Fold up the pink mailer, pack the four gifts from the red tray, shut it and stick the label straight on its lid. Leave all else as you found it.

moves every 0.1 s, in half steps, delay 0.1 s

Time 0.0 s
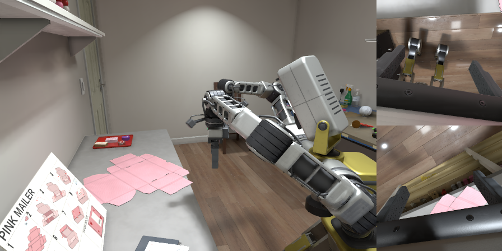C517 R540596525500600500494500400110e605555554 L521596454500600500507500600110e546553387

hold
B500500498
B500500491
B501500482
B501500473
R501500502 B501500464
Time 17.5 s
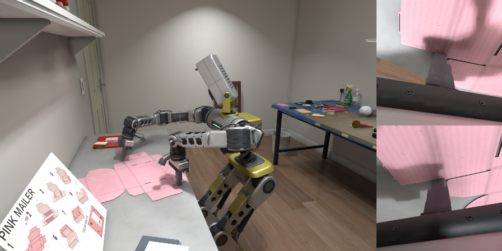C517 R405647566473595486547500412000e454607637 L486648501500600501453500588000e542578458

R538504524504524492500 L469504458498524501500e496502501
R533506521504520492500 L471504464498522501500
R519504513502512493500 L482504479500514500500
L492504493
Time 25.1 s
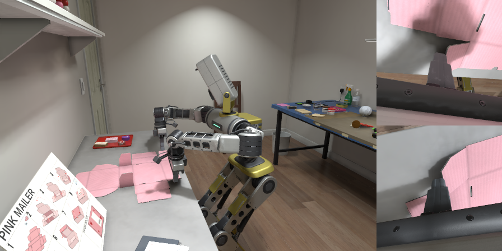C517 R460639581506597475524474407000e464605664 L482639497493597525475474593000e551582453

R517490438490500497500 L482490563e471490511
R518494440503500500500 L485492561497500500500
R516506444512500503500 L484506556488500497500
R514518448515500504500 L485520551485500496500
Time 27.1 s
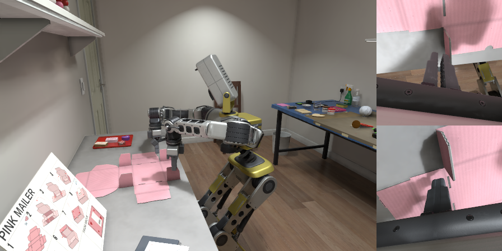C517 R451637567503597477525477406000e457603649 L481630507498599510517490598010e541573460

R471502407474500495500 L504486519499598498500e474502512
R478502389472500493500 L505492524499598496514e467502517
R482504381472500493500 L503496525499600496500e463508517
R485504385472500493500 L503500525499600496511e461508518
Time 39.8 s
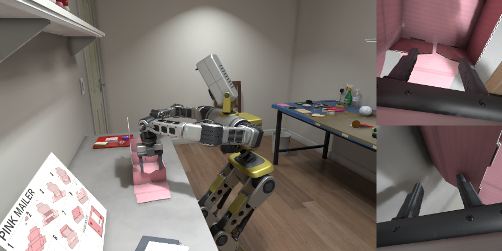C517 R431628572465559427517427433056e475605678 L455632506501600500597499525070e519579474

R515496437495506504500
R515500437
R513506443501500502500
R510512456510500503500 L495522496
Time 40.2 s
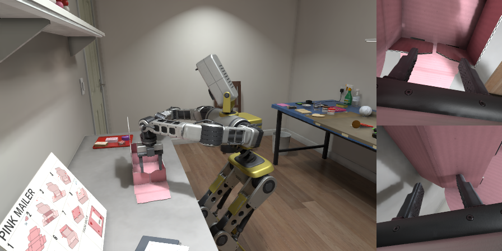C517 R433627561460555427517425435056e469609671 L455632506501600500597499525070e519579473

R505514466521500505500
R503514478536498508500
R502514486548498512497
R500514493555498514500
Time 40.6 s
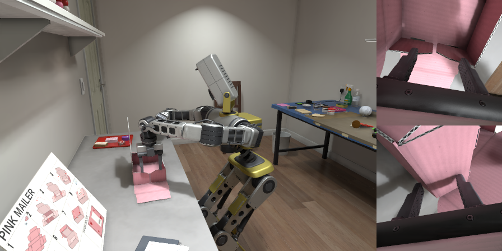C517 R435629554456565438520440423055e462609660 L455632506501600500597499524070e519579473

R499516496555500514494
R499520498555500514500
R499524498551500512496
R498534501546498508500
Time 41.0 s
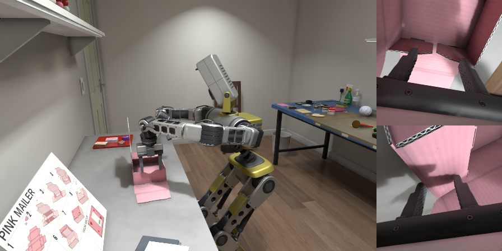C517 R435631553448579467524477406046e455601643 L455632506500600500597500524071e519579473

R497542502536498505496
R497544502525500504500
R496548505517500500500
R496548508512500499500
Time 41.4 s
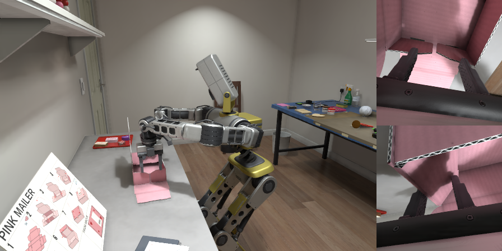C517 R435637553443581485525499403041e454599632 L455632506501600500597499525071e519579473

R494544509510500500496
R496532511510500500500
R494520512509500498491
R494508512503500498500
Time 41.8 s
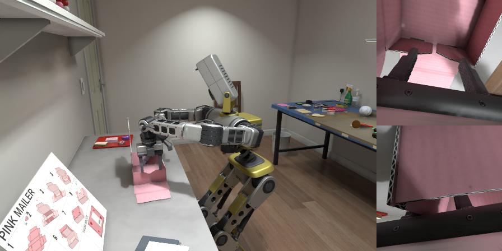C517 R435644555443581490525506403030e454601631 L455632506501600501597499525071e519579473

R494506509499500498490
R494506512496500498500
R495506506493498498490
R496504508494500499491
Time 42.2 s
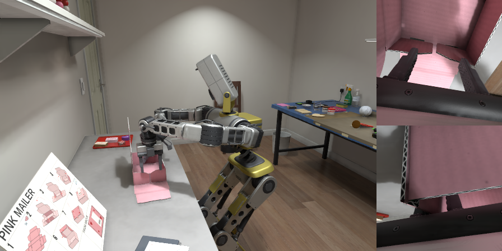C517 R434644557444582489524503403011e454601634 L455632506501600501597499525071e519579473

R497504502497500500496
R497504502499500498497
R497504502500500500500
hold
R497504502500500500497
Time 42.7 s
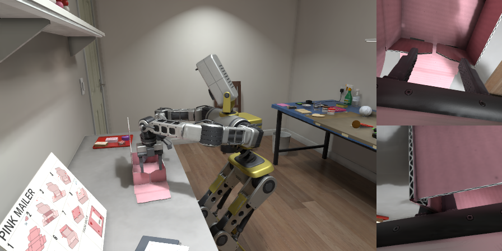C517 R434643557444582485525500403009e454602636 L455632506501600501597499525071e519579473

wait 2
R497522502
R497538502
R497546502
R497554502
R497556502
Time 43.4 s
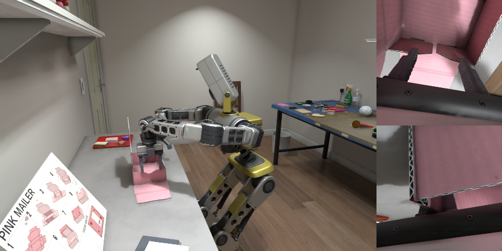C517 R434643557444582485525499403009e454602636 L455632506500600500597499525071e519579473

hold
hold
R497558502
R497560502
hold
hold
hold
R497558502
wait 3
R496506498
hold
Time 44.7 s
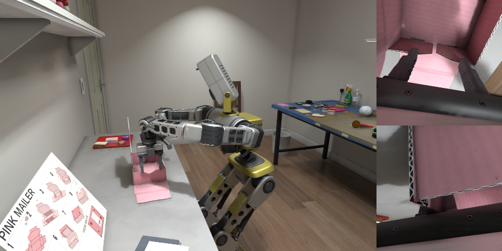C517 R434643557444582485525499403009e454602636 L455632506500600501597499525071e519579474

hold
hold
R499502498500500500500
hold
hold
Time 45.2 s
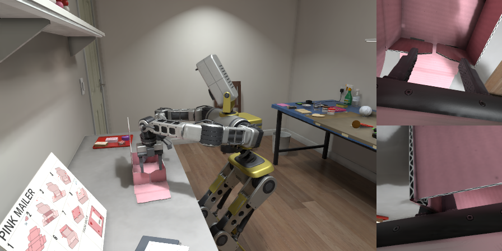C517 R434644557445582485525500403009e454602636 L455632506501600500597499525071e519579473

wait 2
R497516500500500500504
R496542501
R495552504
R496550505
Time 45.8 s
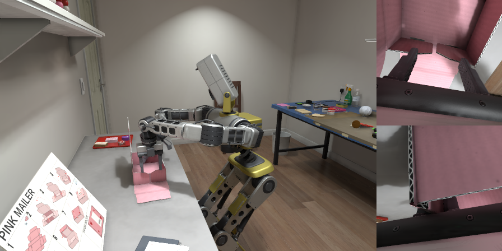C517 R434644557444582484526499403013e454602637 L455632506501600500597499525071e519579473

hold
R494546505
hold
hold
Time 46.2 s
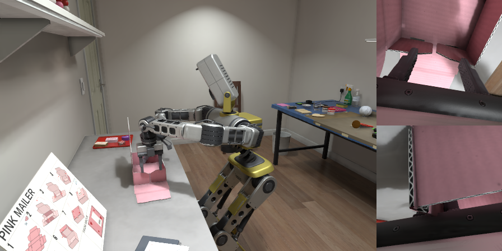C517 R435645557447583484526498403013e454603637 L455632506501600501597499525071e519579473

R492548506
R492550506
R492554506
R492556506
hold
hold
R491554504503502508497
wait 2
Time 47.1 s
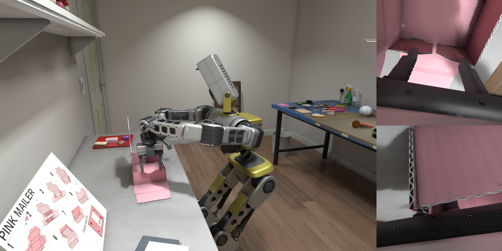C517 R435645557448584484526498403012e454603637 L455632506500600500597499525071e519579474

hold
hold
hold
R491554504503502510495
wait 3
R491554504
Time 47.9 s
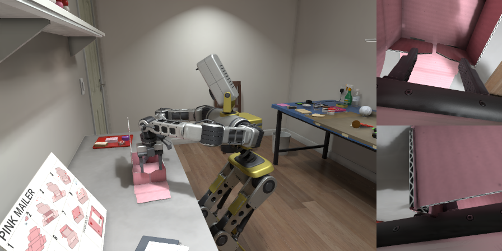C517 R435645557448584484526498403011e454603637 L455632506500600500597499525071e519579474

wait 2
R492532503502502509510
R491512502502502509505
R491502502
R492498499
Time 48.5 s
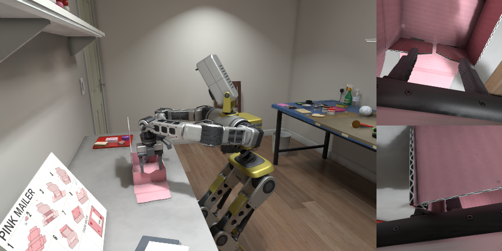C517 R435645557448584485526499403018e454602636 L455632506501600501597499525071e519579473

R492500499500502507497
R494502499
R494504499501500504497
hold
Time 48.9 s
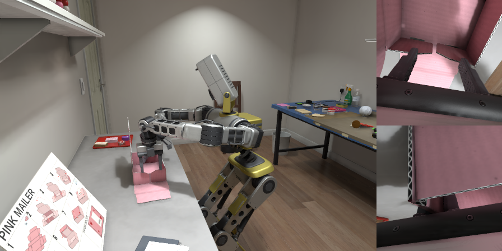C517 R435644557446583485525500403011e454602636 L455632506501600500597499525071e519579473

R496504501500500503497
hold
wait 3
R496520501
R496536501
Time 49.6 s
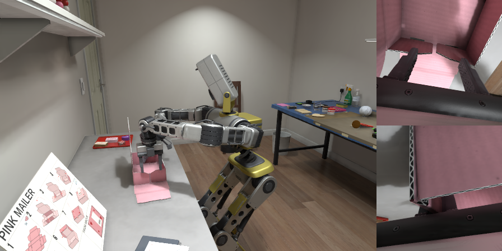C517 R434644557446583485526500403009e454602636 L455632506501600500597499525071e519579473

R496548501
R496556501
R496558501
hold
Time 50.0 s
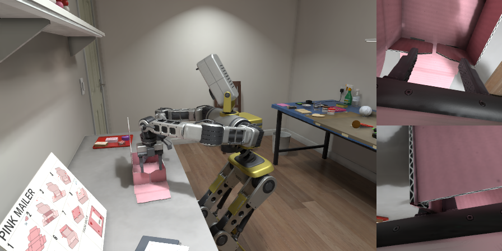C517 R434644557444582485525499403009e454602636 L455632506500600500597500525071e519579473

hold
hold
R496560501
hold
R496562501
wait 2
R496540501
R497520500502500499505
R497510500
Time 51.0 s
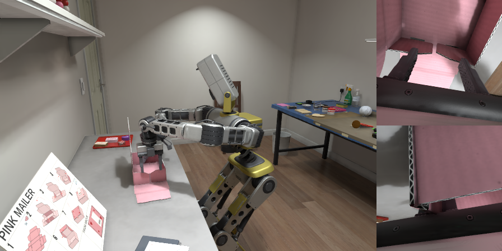C517 R434644557444582485525499403009e454602636 L455632506501600501597499525071e519579474

R496504498
hold
hold
R496506498501500502497
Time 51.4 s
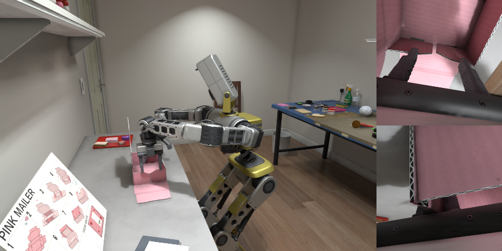C517 R434644557445582485526499403014e454602636 L455632506501600500597499525071e519579473

hold
hold
R497506500500502500497
hold
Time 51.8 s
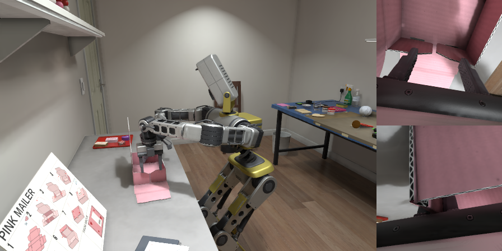C517 R434644557445582485526500403011e454602636 L455632506501600500597499525071e519579473

hold
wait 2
R496522501501500502496
R496536501
R495548504
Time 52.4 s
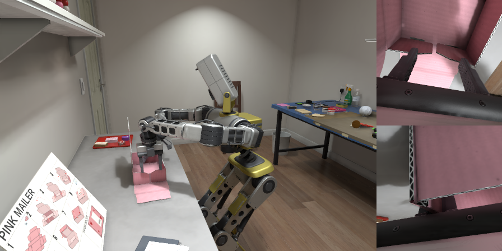C517 R434644557445582485525500403009e454602636 L455632506501600500597499525071e519579473

R495556504501500502509
R495558504
hold
hold
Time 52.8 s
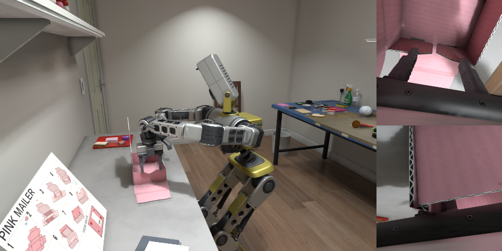C517 R434644557445582485525500403009e454602636 L455632506500600500597499525071e519579473

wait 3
R495556504
R495558504
R495560504501500502500
hold
hold
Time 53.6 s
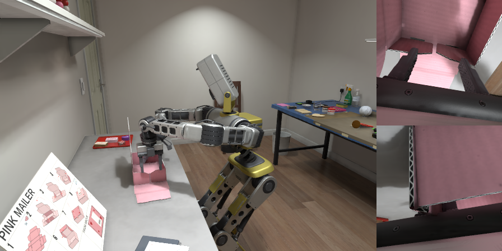C517 R434645557445582485525499403009e454603636 L455632506500600500597500525071e519579474

R494554502501500504500
R494550502499500508500
R491546502498500514500
R491542502497500517500
